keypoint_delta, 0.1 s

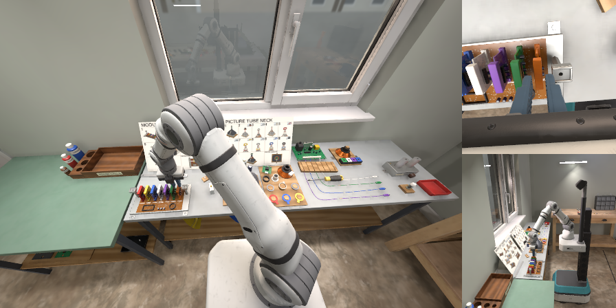R -273 663 423, 0 100 1, 100 0 6, 17. Base. Camera 771, 0 72 69, 100 0 0

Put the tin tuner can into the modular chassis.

R500488500500500500500500500
